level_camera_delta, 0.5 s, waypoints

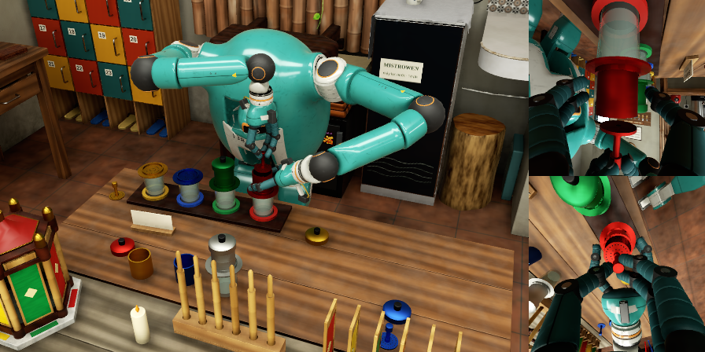R -19 745 1274, 0 100 -1, 72 0 69, 4, tips 0 -12 145, 12 10 147, -12 6 146. L -16 836 1275, -62 54 57, -68 -1 -73, 77, tips 0 47 146, 12 -46 147, -12 -46 147. Base. Camera 1723, -1 54 84, 100 2 0

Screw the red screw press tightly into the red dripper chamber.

R498516506499500501496t500511495i500488495m500493497 L497500502499500501483t500492500i500510500m500509500
